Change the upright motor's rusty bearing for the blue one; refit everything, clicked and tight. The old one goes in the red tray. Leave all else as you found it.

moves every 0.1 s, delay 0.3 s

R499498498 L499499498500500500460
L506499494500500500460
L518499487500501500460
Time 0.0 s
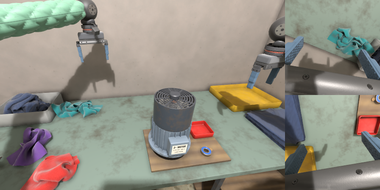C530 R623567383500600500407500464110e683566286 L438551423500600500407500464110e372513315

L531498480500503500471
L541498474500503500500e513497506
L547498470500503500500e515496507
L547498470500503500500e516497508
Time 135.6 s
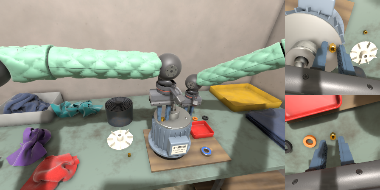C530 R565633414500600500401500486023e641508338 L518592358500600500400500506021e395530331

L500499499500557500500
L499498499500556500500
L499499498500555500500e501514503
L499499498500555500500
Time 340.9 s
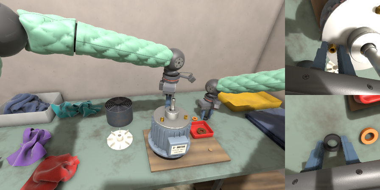C530 R595641418500600500401500486035e661529325 L527593381500600500472500404021e416506328

hold
hold
L500498498500523500500
L500498498500546500500e498525509
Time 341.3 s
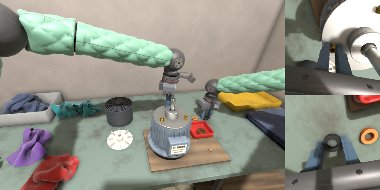C530 R595641418500600500401500486035e661529325 L527593381500600500472500404012e416506328

L499498498500556499500
L500498498500557499500e498528510
L500498499500556500500
L500498498500557500500e501524508
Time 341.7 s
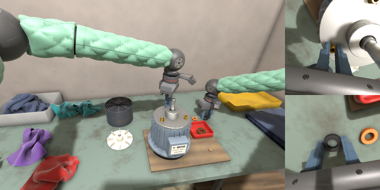C530 R595641418500600500401500486035e661529324 L527593381499600500434500424012e413512330

L500498498500556500500
L500498499500557500500e502523507
L500498499499556500500
L500498498499556500500e504522507
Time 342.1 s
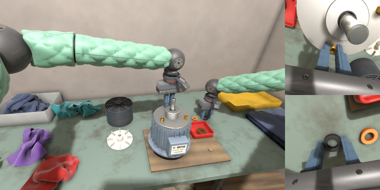C530 R595641418500600500401500486035e661529324 L527593381500600501400500497012e411520332

L500498498500556500500
L500498498500555499500e503518505
L500498498500555499500
L500498498500556500500e505518505
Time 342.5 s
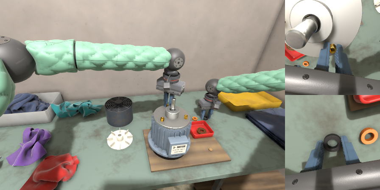C530 R595641418500600500401500486035e661529324 L527593381500600500430500572012e410527334

L500498498500556500500
L500498498500556500500e504516504
L500498498500555500500
L500498498500557500500e506514504
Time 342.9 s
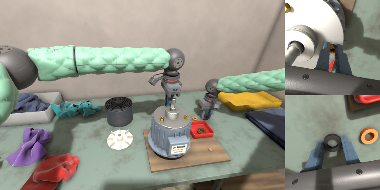C530 R595641418500600500401500486035e661529324 L527593381500600500505500600012e409533335

L500498498500557500500
L500498498500555500500e505513503
L500498498500556500500
L500498498500556500500e506512503
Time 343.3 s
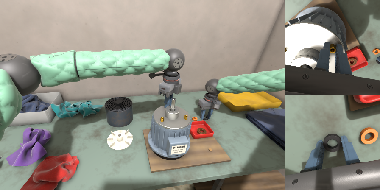C530 R595641418500600500401500486035e661529324 L527594381500600500577500564012e408537336

L500498498500556500500
L500498498500556500500e507510503
L500498498500555500500
L500498498500551500500
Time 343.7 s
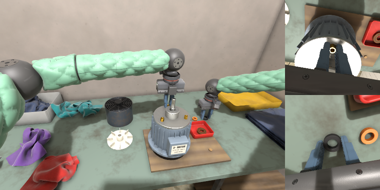C530 R595641418500600500401500486035e661529324 L527593381500600500599500487012e408541336

L500498498500532500500
L500498498500513500500
hold
hold
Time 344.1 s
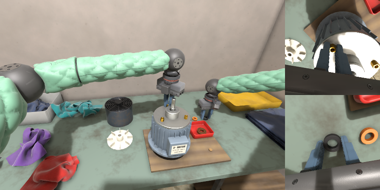C530 R595641418500600500401500486035e661529324 L527593381500600500569500428013e408543337

L499498498500501500510
L499498498500501500508
hold
hold
R500496499 L499497499
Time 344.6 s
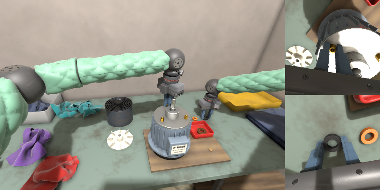C530 R595641418500600500401500486035e661529324 L527593381500600500561500421013e408544337

R500486499 L499486499e507494501
R500473498 L500473499e507488500
R500459497 L499465498500498500500e508486500
R500449498 L497466497500494500500e506486499
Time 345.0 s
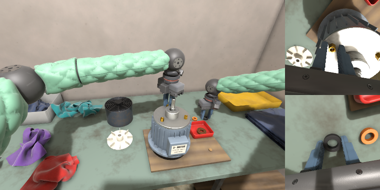C530 R595641418500600500401500486035e661529324 L527593381500600500560500420021e408543337

R500443499 L490474497500483500500e499489498
R499442498 L484483498500469500525e494491497
R498442497 L478491498500457500500e486493495
R496443495 L474495497500450500500e483493494
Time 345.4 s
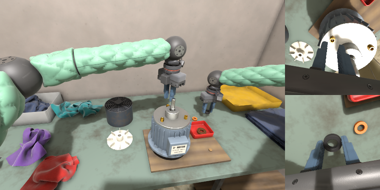C530 R595623418500600500401500486035e664527318 L526580381500600500566500425021e407535335

R492444492 L473498496500447500500e482492493
R486446488 L474500496500445500500e482494493
R480450483 L474500496500446500500e483495493
R475454478 L473500497500446500500e483493492
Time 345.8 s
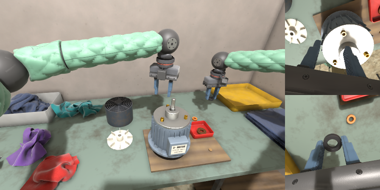C530 R594603418500600500401500486035e665524314 L518577381500600500595500470046e401532333

R470461474 L473501497500446500500e484493492
R465466471 L474500496500445500500e483492491
R462473469 L473500496500446500500e485491491
R459478467 L473501496500446500500e486491491
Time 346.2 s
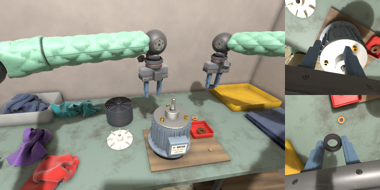C530 R585579410500600500401500486035e664514311 L506578380500600500582500557046e389526327

R458483466 L474503497500445500500e486492491
R457487466 L474503497500445500500e485492490
R456491465 L473506496500446500500e486493490
R455493465 L473509496500445500500e486494490
